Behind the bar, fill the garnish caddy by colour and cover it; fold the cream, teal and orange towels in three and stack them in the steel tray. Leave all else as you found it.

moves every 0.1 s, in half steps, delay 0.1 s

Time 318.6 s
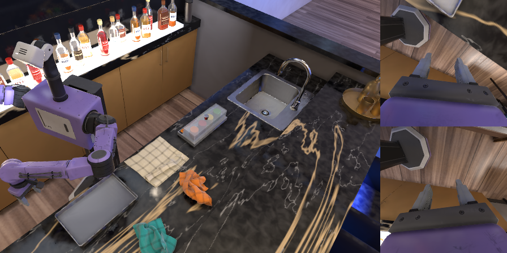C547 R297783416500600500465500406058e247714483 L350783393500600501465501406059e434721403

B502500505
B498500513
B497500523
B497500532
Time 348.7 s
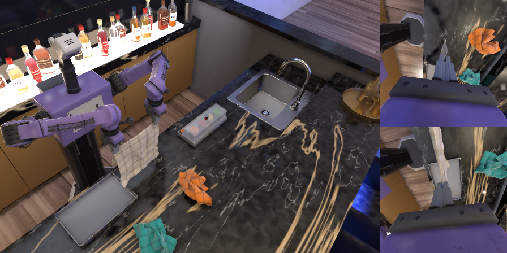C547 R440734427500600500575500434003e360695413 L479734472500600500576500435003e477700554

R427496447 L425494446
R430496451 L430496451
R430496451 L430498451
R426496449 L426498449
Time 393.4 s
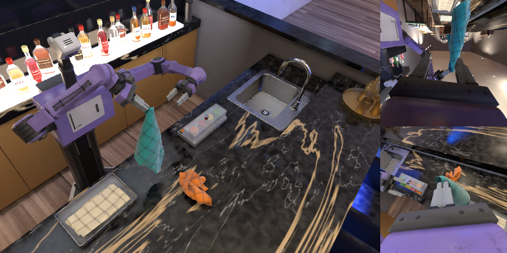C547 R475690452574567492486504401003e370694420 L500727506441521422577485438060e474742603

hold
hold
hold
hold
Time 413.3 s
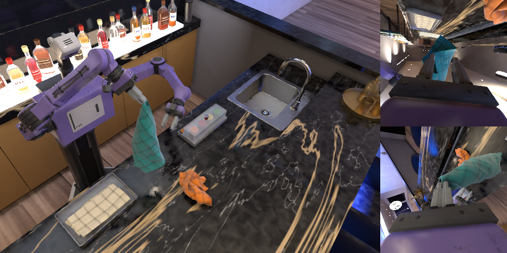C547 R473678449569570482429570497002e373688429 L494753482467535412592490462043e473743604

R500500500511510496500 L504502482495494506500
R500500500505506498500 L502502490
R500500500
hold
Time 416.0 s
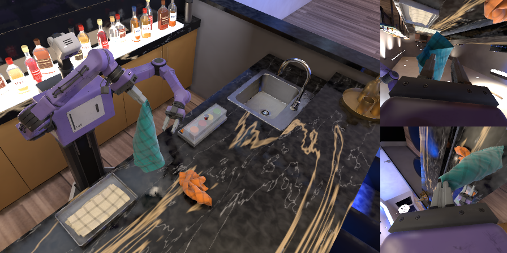C547 R473678449569570481430571508002e373688430 L495754479470531410594493467040e474744603

R499500502501524503500 L483500494499488502500
R499500502500526504500 L481500494499486502500
R500500500501528503500 L481500494499486502503
R501500503501528503500 L481500494499484502500
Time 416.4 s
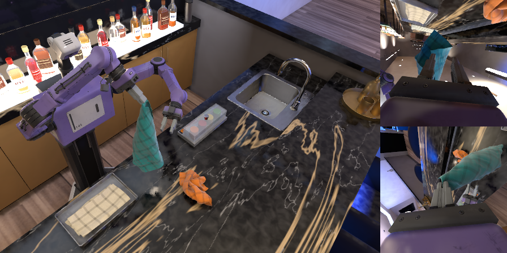C547 R473678449566571474431570516002e374687434 L493754478475531408596494472040e473743605

R500500500501528503500 L481500494499484502500
R500498500499528502500 L481498494497484501500
R499498502500528500500 L479498493497486501500
R499500502498528499500 L479498493497486503500
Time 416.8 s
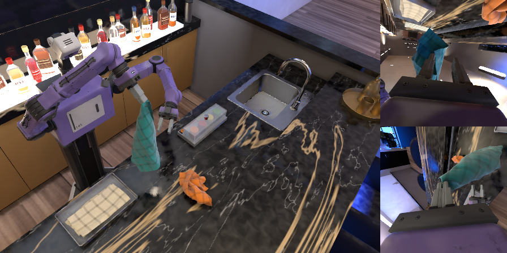C547 R473678449559572463433569529002e377685442 L490754476484530406598494482043e470742608

R499500502499528497500 L479500493497486503500
R500500500498526499500 L481500494497486503500
R502498501499526497500 L481498494495486502500
R500498500497526497500 L483498494495488502500
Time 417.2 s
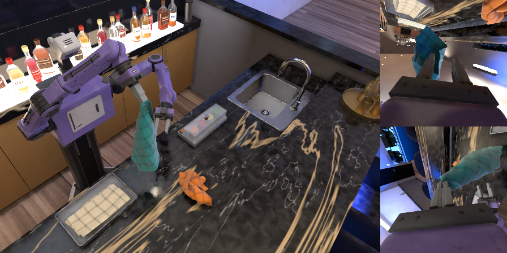C547 R473678450553572455439569538002e378684447 L487754475491528404599496489043e469742609

R501500503497524497500 L483498494495488502500
R499500502497518497500 L485498495
R500498500496514498500 L488498497497494501500
hold
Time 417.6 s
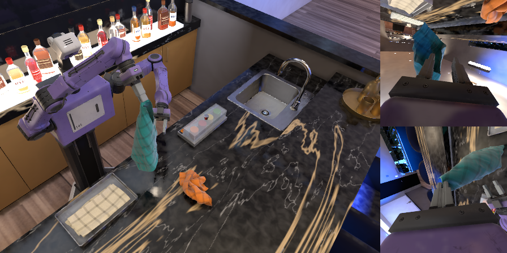C547 R473678450548570447445571545002e381685453 L484753474497525403600497496043e468741610

R498500499500504500500
hold
hold
hold
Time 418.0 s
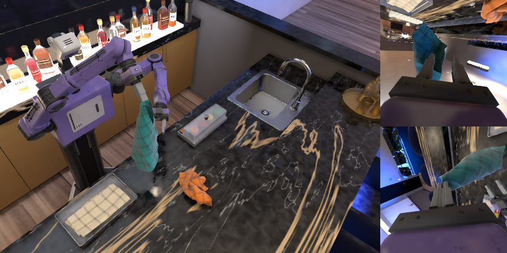C547 R473678450546570445447571546002e381685455 L483753474498524403600497498043e468741610

hold
hold
hold
hold
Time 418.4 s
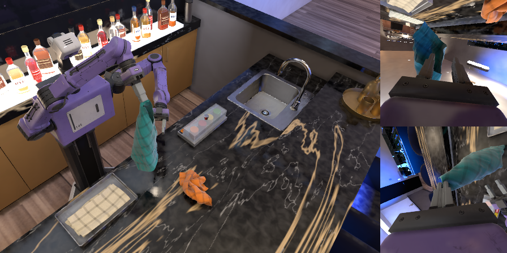C547 R473678450546570445447571546002e381685455 L483753474498524403600497498043e468741610

hold
L499502487
L497504472500498500497
L497508453
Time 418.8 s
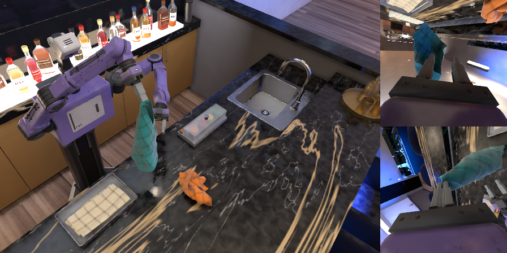C547 R473678450546570445447571546002e381685455 L483754473498524403600497498040e469742608

L496510441
R501500498e499500502 L497510439500502500500e545550444
Re501502498 L493510444e537578442
L497510453500500500497e525610441
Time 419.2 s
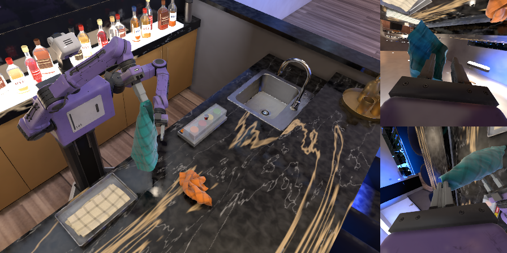C547 R473678450546570445447571546002e381685455 L482755464498525403600496497040e475745602

L502510452e517616438
L507508455e511598437
L504506458e510570445
L500506467e506546457
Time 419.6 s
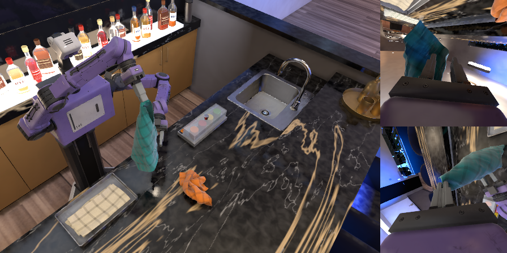C547 R473678450546570445447571546002e381685455 L483757456498525403600497497037e479763592

L497502479
hold
hold
hold
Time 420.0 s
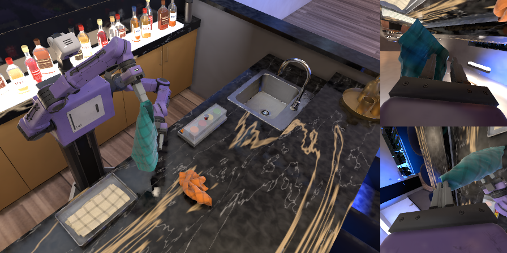C547 R473678450546570445447571546002e381685455 L482757452499525403600496498037e480769586

hold
L500500500500500500481
hold
hold
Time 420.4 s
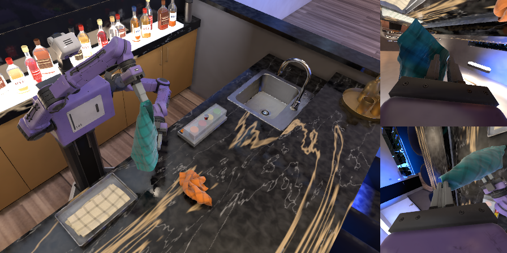C547 R473678450546570445447571546002e381685455 L482757453499524403600497498018e480769586

hold
L500500500500500500482
hold
hold
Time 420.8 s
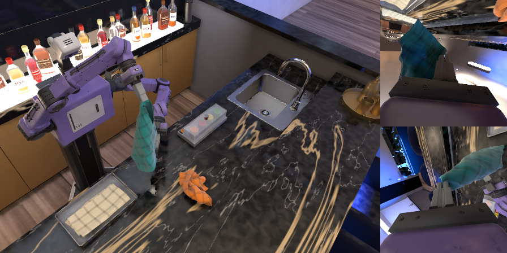C547 R473678450546570445447571546002e381685455 L482757453499525403600497498002e480769586

hold
hold
hold
hold
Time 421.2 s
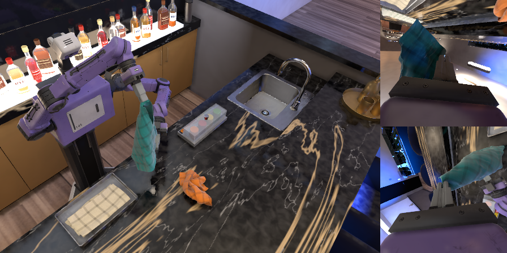C547 R473678450546570445447571546002e381685455 L482757453499524403600497498002e480769586

hold
hold
hold
hold
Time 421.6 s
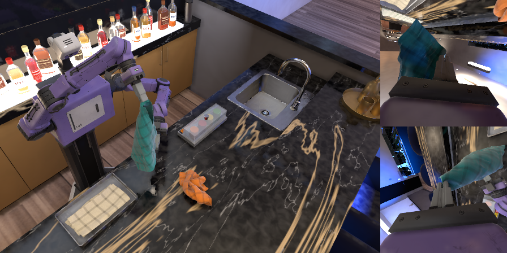C547 R473678450546570445447571546002e381685455 L482757453499524403600497498002e480769586

hold
hold
hold
hold
R494500499498494505500 L500496509503500497500
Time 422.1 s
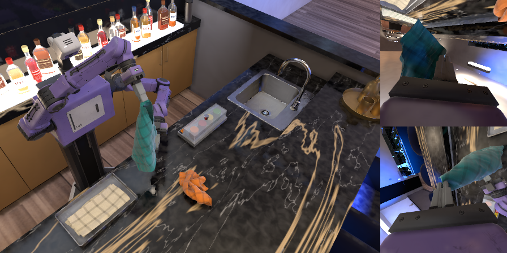C547 R473678450546570445447571546002e381685455 L482757453499524403600497498002e480769586

R489500500495488511500 L502494519506500496500e502470521
R480502500491478520500 L506488531512500492500e503450528
R476502500488472525500 L508488536515500491500e501438536
R471504500487466529500 L508486541518502489500e500436535
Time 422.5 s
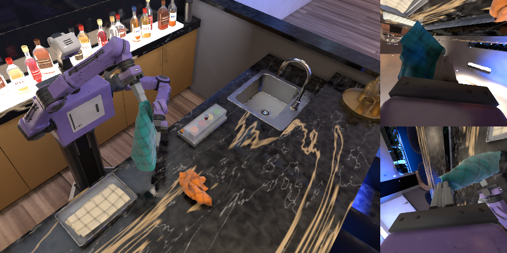C547 R471678450545571447436568537002e380684453 L483756457500530404600493497002e480762590

R470506499486466531500 L509486544518502489500e495436535
R471508500486464531500 L509484544518504489500e492440538
R471506500486464531500 L509484544518502489500e490446533
R473508501488464532500 L509484544518504489500e488454532
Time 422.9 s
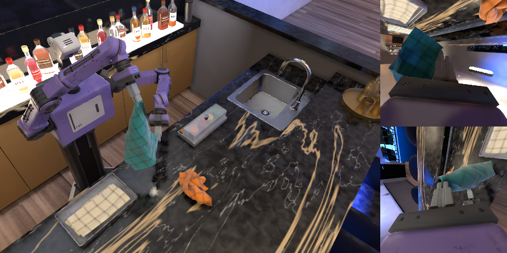C547 R466679450543575450420558517002e376682450 L485754464500539408599487495002e479752596

R473508501489464530500 L509486544518502489500e488460527
R473510501487462529500 L507484543518504489500e487466523
R473510501488462527500 L508484541518504489500e488474521
R473510501488462527500 L506484540518504489500e490478517
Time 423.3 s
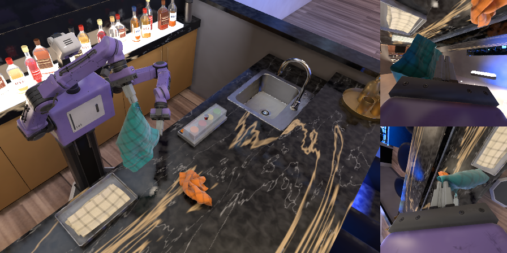C547 R462681450541578453411545497002e374681449 L486751470502548412598482492002e477747599

R473510501489462528500 L506486540518504489500e490480517
R475514502489460528500 L506486540518504489500e489482515
R475516502489460528500e482498485 L506484540518504489500e491482511
R476518504489460528500 L506484540518504489500
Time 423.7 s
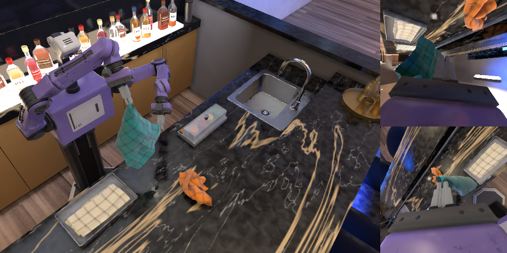C547 R458683450539581456408530474002e370679445 L487749477503556417597477488002e475743602

R475520502490460526500 L506482540518504490500
R476520504490460526500 L506482540519504491500
R476522504489460524500 L506484540519506491500
R476524504491460525500 L504484539520506489500
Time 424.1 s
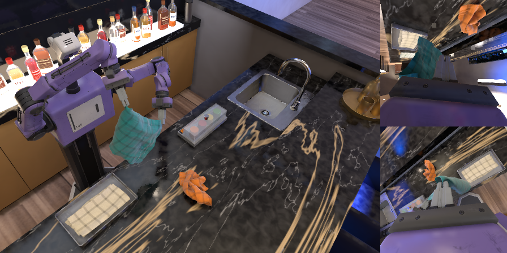C547 R454686451536584460413513452002e367679443 L488746484505564424595473483002e474741603

R477526503491458525500 L504486539518506489500
R477526503491458525500 L502484538518506490500
R478526505491458525500 L503486537518506490500
R478526505492458523500 L503486537519506491500
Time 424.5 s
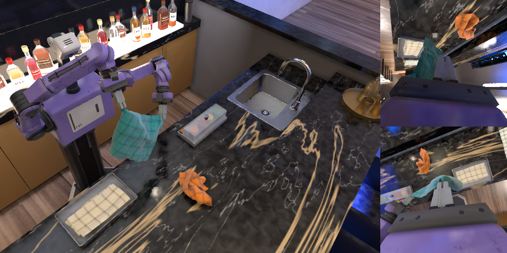C547 R450691451533587463429497430002e364680438 L489743491506573432592469476002e474740604

R480528506492458523500 L503488537519506491500
R478530505493456521500 L503486537519506491500
R478532505493456521500 L501488536519506491500
R478534505495456522500 L501488536519506491500
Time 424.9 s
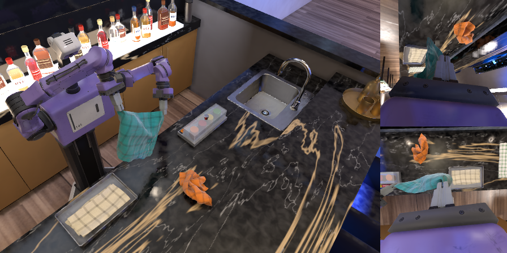C547 R447695452530589466447487416002e362680436 L489741497508579439590468470002e474739603

R479536508495456522500 L501488536519506491500
R480538506495456522500 L501488536519508491500
R481538509493456521500 L501488536519508491500
R481540507494456519500 L500488535519508491500
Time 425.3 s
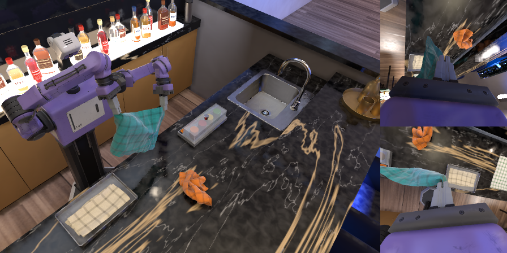C547 R443701453527592471472479407002e360681431 L489739503510584447587467463002e475739602

R482540510495456520500 L500488533519506493500
R482540511496456518500 L499488532520506494500
R483540512496454518500 L499490532520506494500
R485542513497454516500 L497490531520508494500
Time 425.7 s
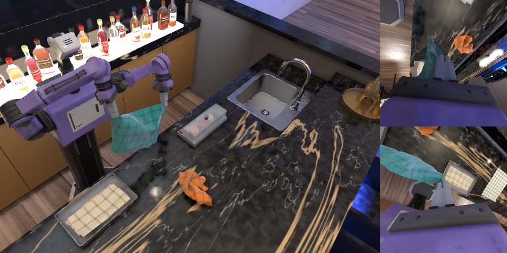C547 R440708455524594474499474404002e359683428 L489737509511589457584468456002e476738600

R485544513497454516500 L497490531520508494500
R485544513497454516500 L497488531520508494500
R485546513497454516500 L498488530520508494500
R485546513497454516500 L498490530519508493500
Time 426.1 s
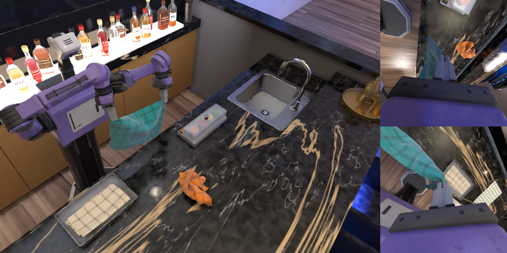C547 R438715457522595478527473408002e359685424 L489735514513593467581471449002e478736598

R485548513497454516500 L496490529518508495500
R485550513498452514500 L495490531520508494500
R485550513500454515500 L495488531520508496500
R486548511501456513500 L495490526520508496500
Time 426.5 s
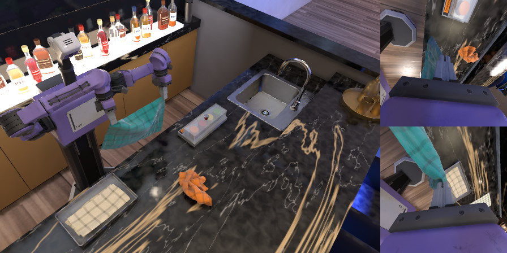C547 R435725460518597483556475421002e360689419 L488734520515596478577474441002e478733597

R487544509500460511500 L495490522517508497500
R490536508500468509500 L494492517514506498500
R492526507499476506500 L496494514510504498500
R496514505
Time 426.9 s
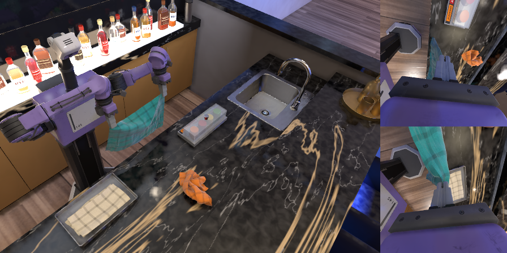C547 R433731461516598486571479433002e360691417 L488732523516598485574478437002e478731597

hold
R500502500500498500500
hold
R498500499
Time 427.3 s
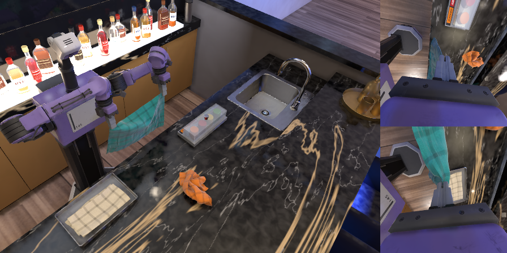C547 R433732461515598486574479436002e361692416 L487732523516598486574479436002e478730597

hold
hold
hold
hold
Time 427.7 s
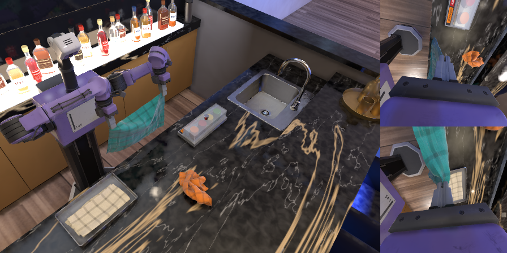C547 R433732461515598486574479436002e360692416 L487732523516598486574479436002e478730597

hold
hold
hold
hold
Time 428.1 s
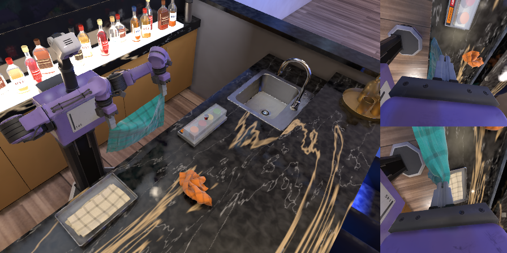C547 R433732461515598486574479436002e360692416 L487732523516598486574479436002e478730597

hold
R489504506 L491504511e489498515
R476512513502500501500 L483512523502500501500e481502527
R460526521 L475526537e471512540
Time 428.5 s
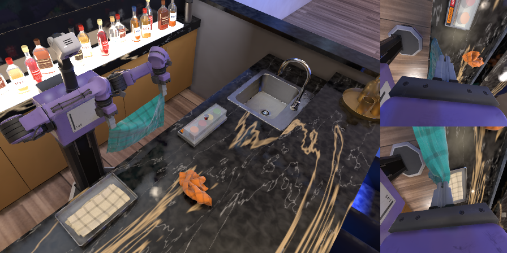C547 R432732461515598486574479436002e360692416 L487732524516598486574479436002e478730597

R453538525503500503500 L469538543503500503500
R458554520 L475554537
R472566514503500503500 L481566527503500503500
R484576506 L491576516
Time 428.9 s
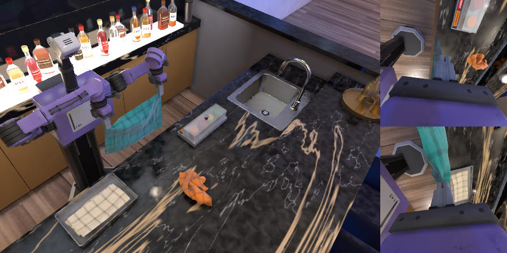C547 R425739465514598487574481436002e359694413 L482739531515598487574480436002e473734604

R490578502503500503500 L496578509503500503500
R493574501 L498574505
R493566501 L496566505
R495552502 L497552503
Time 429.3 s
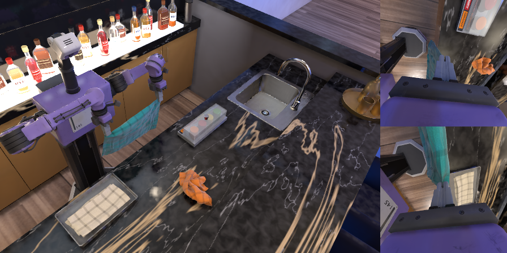C547 R424753466513598488574483435002e361700409 L482753532514598489575482436002e467742611

R497538501 L499538502
R500522500 L500522500
hold
hold
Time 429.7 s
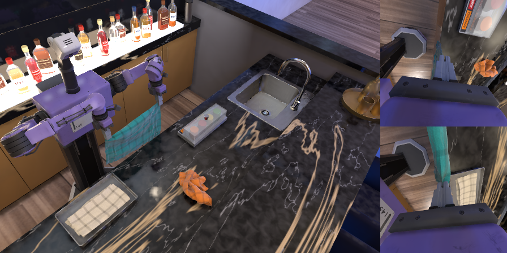C547 R423758466513598488574483435002e362701408 L481758532514598488575482436002e465744612

hold
hold
hold
hold
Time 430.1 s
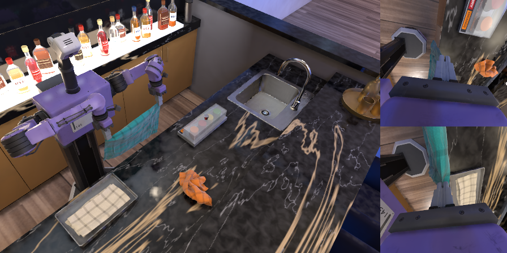C547 R423758466513598488574483435002e362701408 L481758533514598488575482436002e465744612

hold
hold
hold
hold
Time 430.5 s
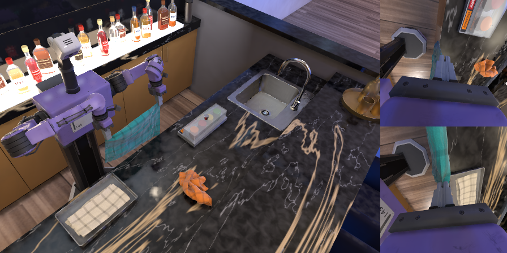C547 R423758466513598488574483435002e362701408 L481758532514598488575482436002e465744612

hold
hold
hold
hold
